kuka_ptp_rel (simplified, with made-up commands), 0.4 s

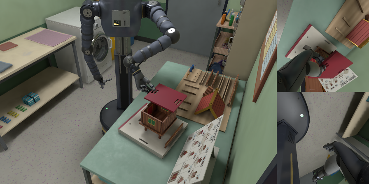R joints -6 13 -99 25 -83 32 -102, -157 -172 558, -63 68 -39, -27 -65 -71, 96, tips 15 -12 123, 21 106 124, 4 106 125, -13 107 122, -28 104 102. L joints 80 20 -106 87 -142 95 118, 622 199 1055, 72 69 -7, 9 2 100, 2, tips 16 -48 122, 23 -66 124, 6 -64 124, -10 -43 55, -22 -42 50. Torso joints 843. Base. Camera 1608 60 1821, -78 4 -62, 4 100 1

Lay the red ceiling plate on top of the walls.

R: PTP_REL {A1 0.05, A2 0.12, A3 -0.24, A4 0.38, A5 -0.26, A6 -0.12, A7 0.56}
L: PTP_REL {A1 -0.37, A2 -9.60, A3 0.03, A4 -17.06, A5 0.81, A6 -5.80, A7 -6.22}
L: GRIP(0.0)
